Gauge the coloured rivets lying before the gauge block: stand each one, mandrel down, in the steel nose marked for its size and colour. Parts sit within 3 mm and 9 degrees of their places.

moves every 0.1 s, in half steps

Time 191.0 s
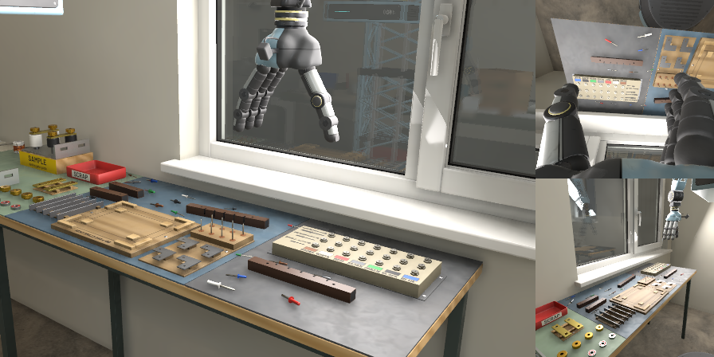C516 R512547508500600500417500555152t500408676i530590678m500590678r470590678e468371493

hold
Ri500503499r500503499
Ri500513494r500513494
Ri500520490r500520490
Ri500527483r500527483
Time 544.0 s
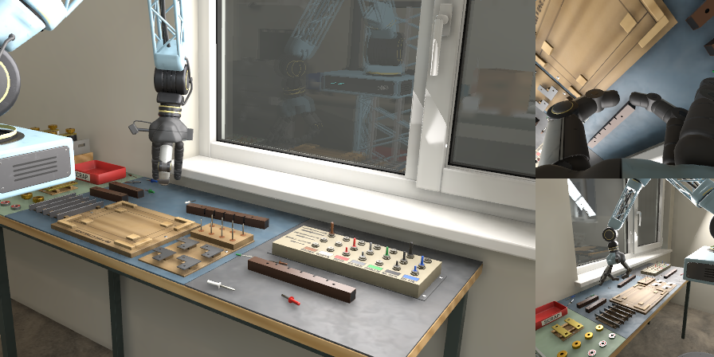C516 R435606605493598481481517597014t500480658i530622659m500517660r470625657e437442554

R517510529516440511500
R519512530517440509500i500503497
R521516532515440507500
R522518536515440507500i500505496
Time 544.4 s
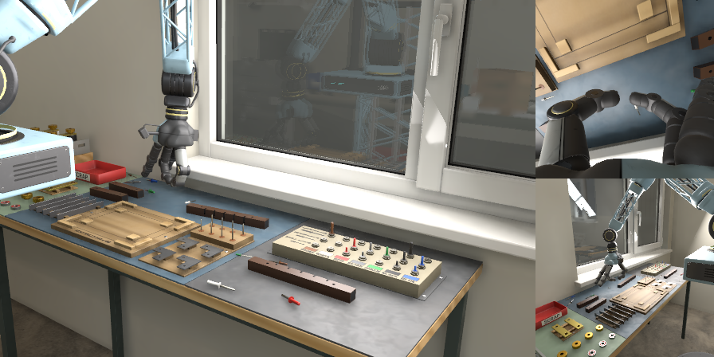C516 R439609611493599489442505581014t500480658i530622660m500517660r470625657e446447551

R525522541515448505500
R532530548514462502500i500502498
R530536546508480499500
R522538536504492499500
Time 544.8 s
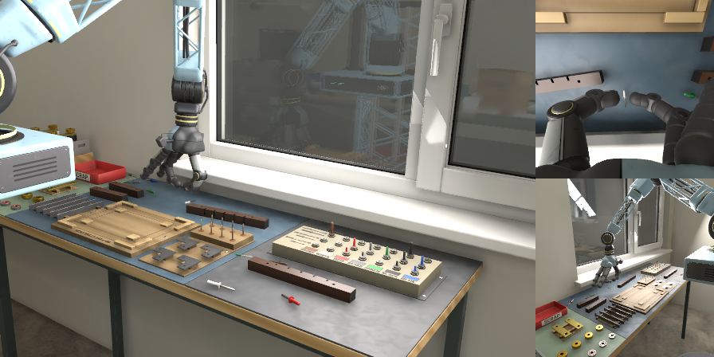C516 R445614621493600495421497561014t500480658i530625657m500517660r470625657e454455552

R513528521
R505514507
R502502502
hold
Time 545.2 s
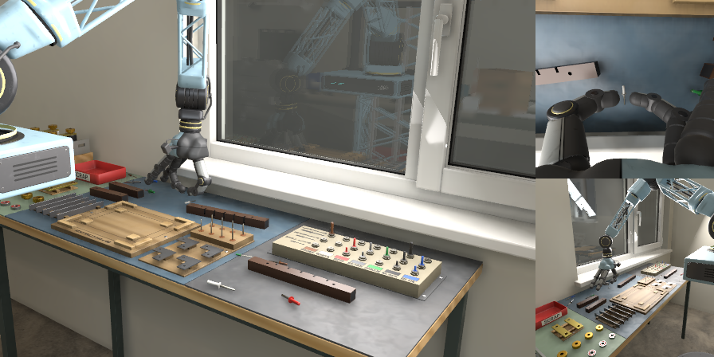C516 R446618623493600496421497561014t500480658i530625657m500517660r470625657e455459554

hold
R500522500500510500500
R502542500500518500500
R500542500500516500500e509528516
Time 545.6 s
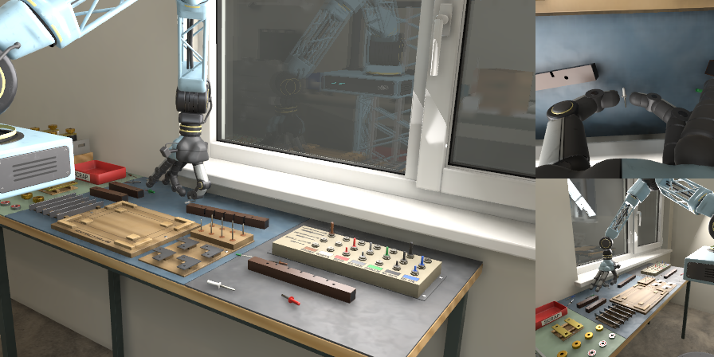C516 R446622623493600496425497566014t500480658i530625657m500517660r470625657e455461557

R500524500e509518506
R500514500e505512505
R500512500e499508506
R500508502e499504504
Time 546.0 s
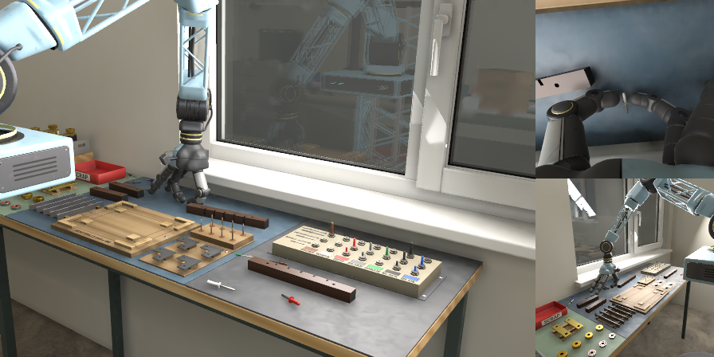C516 R447626624493600496427497568014t500480657i530625657m500517660r470625657e456464558

Rt500500501e500504502
hold
R500504500m500501501
Rt500500502
Rt500502501m500497501
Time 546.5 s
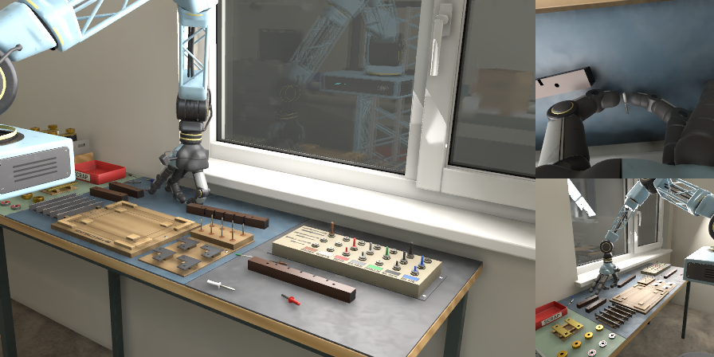C516 R447626623493600497427498568013t500481657i530625657m500517660r470625657e456464558

R500502500t500504501m500496501
Rm500495501
R500502500t500504500m500495500
Rt500503500m500495500
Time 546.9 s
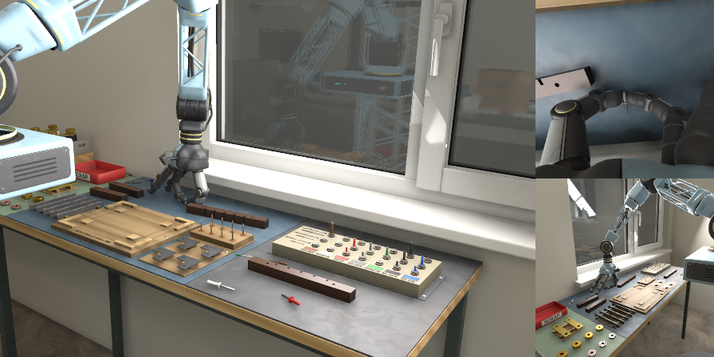C516 R447626624493600497427497568005t500484657i530625657m500512660r470625657e456464558

Rt500503500m500495500
Rt500503501m500496501
Rt500503500m500497500
Rt500499500m500499500
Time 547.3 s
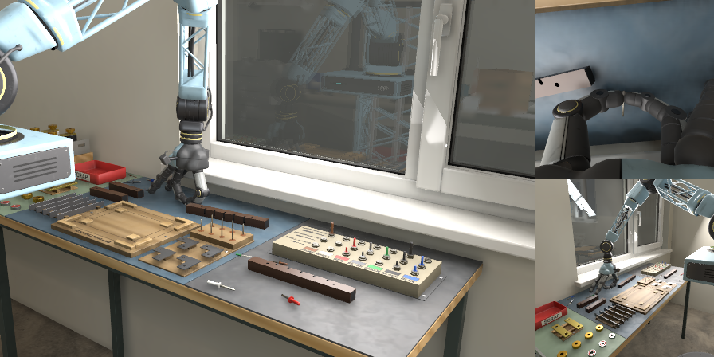C516 R447626624493600497427497568000t500487658i530625657m500508660r470625657e456464558

Rt500500499i500498501m500497498r500498502
Rt500501499i500494505m500495497r500494505
Rt500502499i500493506m500496498r500493506
R500498500i500493505r500492506
